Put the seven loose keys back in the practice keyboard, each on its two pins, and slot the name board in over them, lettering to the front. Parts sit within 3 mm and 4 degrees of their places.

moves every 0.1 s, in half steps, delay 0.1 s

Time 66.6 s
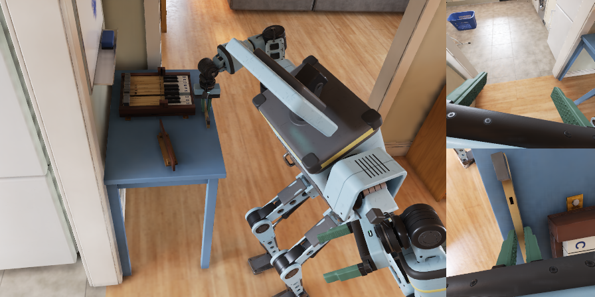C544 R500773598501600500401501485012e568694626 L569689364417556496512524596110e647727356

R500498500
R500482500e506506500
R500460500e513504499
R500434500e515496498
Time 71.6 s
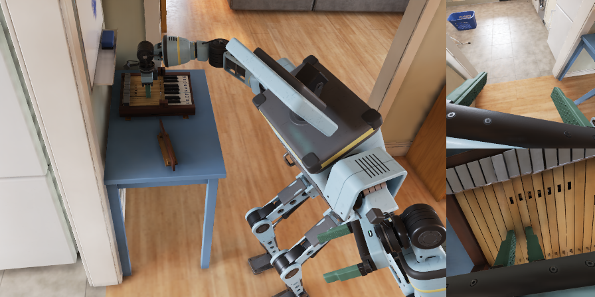C544 R435766610501600500485500599024e511706610 L569689364417556496512524596110e647727356

hold
R500498500
R500482500
R502462499500498500510
R505442487500492500500
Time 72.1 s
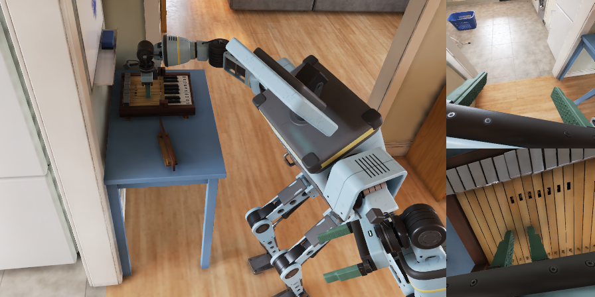C544 R435763610501600500485500599025e511705610 L569689364417556496512524596110e647727356

R510434468499482504500
R523454434496464507500
R536480402493448511500
R540498384491440512500
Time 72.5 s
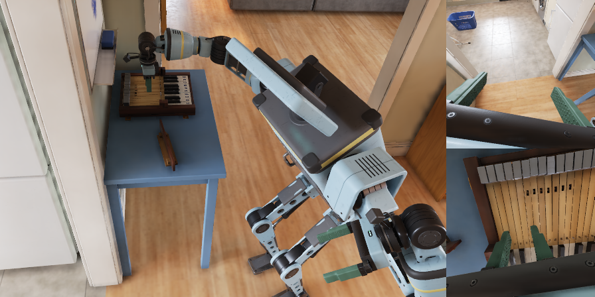C544 R438752599497600498466501594034e517702614 L569689364417556496512524596110e647727356

R541502382491438512500
R541502380491436512500
R542502379489436512500
R543502379487436509500
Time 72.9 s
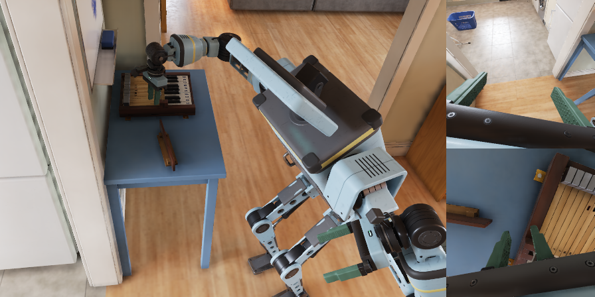C544 R447752574491599489427501569034e520701616 L569689364417556496512524596110e647727356

R546502378486436507500
R546502378484436504500
R545502380483438502500
R545500380483438502500e457514473
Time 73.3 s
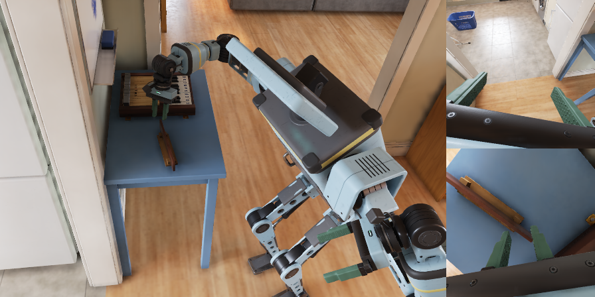C544 R456753548494597475404501528034e515704613 L569689364417556496512524596110e647727356

R544500383485438502500e451514465
R541500395485444500500e452510463
R537500411488452499500e458512464
R527498435489466501500
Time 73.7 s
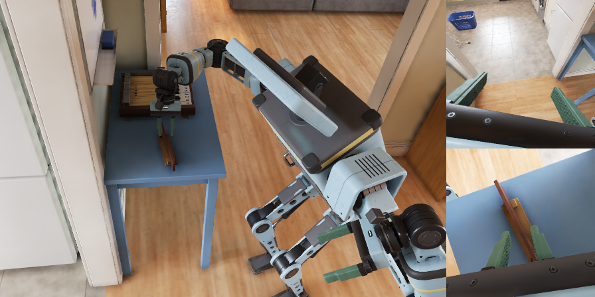C544 R466753524507593465401501485034e505706605 L569689364417556496512524596110e646727356

R520502456494476500500
R510502476496488499500
R502500492498496500500
hold
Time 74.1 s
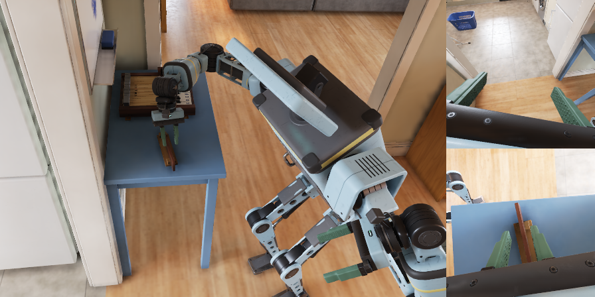C544 R469753516512592463405500470034e502707602 L569689364417556496512524596110e646727356

hold
R500516500
R500532500
R500544500
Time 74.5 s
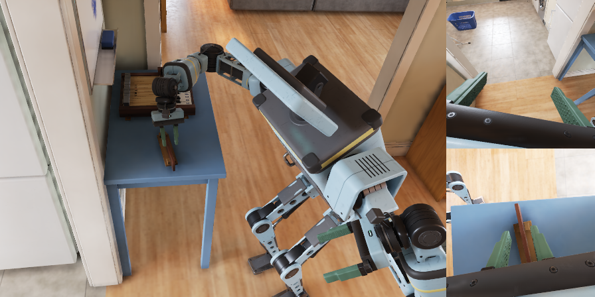C544 R469755516512592463405500469034e502708602 L569689364417556496512524596110e647727356

R500544500
R500540500
R500532500500500500466
R500518500
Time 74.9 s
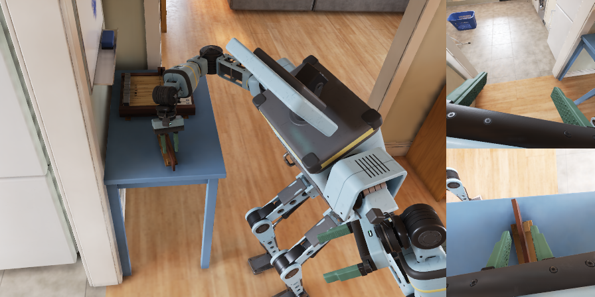C544 R469764516512592463405500469034e503711602 L569689364417556496512524596110e647727356

hold
hold
hold
hold
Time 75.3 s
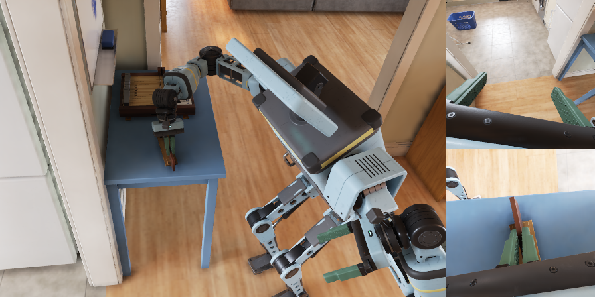C544 R469765516512592463405500469007e503711602 L569689364417556496512524596110e647727356

R500496502
R500480502
R500458500
R500430500
R498412510
